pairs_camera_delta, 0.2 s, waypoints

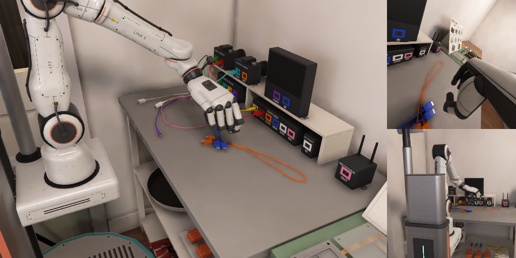R 103 10 1075, 20 89 42, 63 21 -75, 13, tips 24 42 155, 24 92 157, 9 61 106, -14 57 94, -30 56 85. Base. Camera 1504, -1 -86 -51

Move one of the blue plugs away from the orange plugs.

position x=-4 y=-1 z=+3 rotation rx=-6.1 ry=-12.0 rz=-1.2 grip=+1 thumb thumb_x=+0 thumb_y=+0 thumb_z=+0 index index_x=+0 index_y=+0 index_z=+0 middle middle_x=+0 middle_y=+0 middle_z=+0 ring ring_x=+0 ring_y=+0 ring_z=+0 little little_x=+0 little_y=+0 little_z=+0 | base forward=+0 left=+0 turn_left=+0.0
